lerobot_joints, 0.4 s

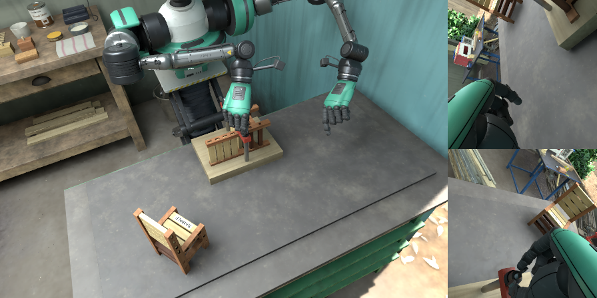R joints 111 13 -96 92 70 -102 114, 517 3 201, 1 1 -100, 78 -63 0, 11, tips 14 27 124, 15 64 126, 6 43 74, -10 40 66, -22 39 59. L joints -53 120 47 88 135 -40 -78, 590 295 141, 36 10 -93, -27 96 0, 55, tips 15 0 125, 15 -94 126, 6 -44 74, -10 -41 66, -21 -39 59. Torso joints 250. Base. Camera 1121 -271 843, -64 21 -74, 40 91 -9
{"right_j1.pos": 111.1, "right_j2.pos": 13.3, "right_j3.pos": -96.2, "right_j4.pos": 92.0, "right_j5.pos": 70.2, "right_j6.pos": -102.2, "right_j7.pos": 114.2, "right_grip.pos": 12, "right_thumb_x.pos": 14.2, "right_thumb_y.pos": 27.4, "right_thumb_z.pos": 124.5, "right_index_x.pos": 15.2, "right_index_y.pos": 63.6, "right_index_z.pos": 125.6, "right_middle_x.pos": 6.0, "right_middle_y.pos": 43.4, "right_middle_z.pos": 74.4, "right_ring_x.pos": -9.9, "right_ring_y.pos": 40.2, "right_ring_z.pos": 65.7, "right_little_x.pos": -21.7, "right_little_y.pos": 39.2, "right_little_z.pos": 59.2, "left_j1.pos": -52.8, "left_j2.pos": 120.0, "left_j3.pos": 47.1, "left_j4.pos": 88.0, "left_j5.pos": 134.6, "left_j6.pos": -40.0, "left_j7.pos": -77.8, "left_grip.pos": 57, "left_thumb_x.pos": 14.8, "left_thumb_y.pos": 0.5, "left_thumb_z.pos": 124.6, "left_index_x.pos": 15.1, "left_index_y.pos": -94.3, "left_index_z.pos": 125.6, "left_middle_x.pos": 6.4, "left_middle_y.pos": -43.8, "left_middle_z.pos": 74.0, "left_ring_x.pos": -9.8, "left_ring_y.pos": -40.7, "left_ring_z.pos": 66.1, "left_little_x.pos": -21.0, "left_little_y.pos": -39.4, "left_little_z.pos": 59.3, "t1.pos": 250.0, "forward.pos": 0.0, "left.pos": 0.0, "turn_left.pos": 0.0}

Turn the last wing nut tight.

{"right_j1.pos": 114.6, "right_j2.pos": -5.1, "right_j3.pos": -108.1, "right_j4.pos": 59.9, "right_j5.pos": 97.5, "right_j6.pos": -114.8, "right_j7.pos": 149.0, "right_grip.pos": 10, "right_thumb_x.pos": 15.9, "right_thumb_y.pos": 30.5, "right_thumb_z.pos": 124.5, "right_index_x.pos": 14.2, "right_index_y.pos": 63.7, "right_index_z.pos": 124.7, "right_middle_x.pos": 5.9, "right_middle_y.pos": 43.5, "right_middle_z.pos": 74.8, "right_ring_x.pos": -9.9, "right_ring_y.pos": 40.2, "right_ring_z.pos": 65.8, "right_little_x.pos": -21.5, "right_little_y.pos": 39.2, "right_little_z.pos": 59.2, "left_j1.pos": -53.3, "left_j2.pos": 120.2, "left_j3.pos": 47.2, "left_j4.pos": 87.7, "left_j5.pos": 134.8, "left_j6.pos": -39.8, "left_j7.pos": -78.1, "left_grip.pos": 57, "left_thumb_x.pos": 14.8, "left_thumb_y.pos": 0.5, "left_thumb_z.pos": 124.5, "left_index_x.pos": 14.8, "left_index_y.pos": -93.8, "left_index_z.pos": 125.6, "left_middle_x.pos": 6.4, "left_middle_y.pos": -43.8, "left_middle_z.pos": 74.1, "left_ring_x.pos": -9.8, "left_ring_y.pos": -40.7, "left_ring_z.pos": 65.4, "left_little_x.pos": -20.7, "left_little_y.pos": -39.4, "left_little_z.pos": 59.4, "t1.pos": 251.9, "forward.pos": -0.1, "left.pos": 0.1, "turn_left.pos": 0.0}
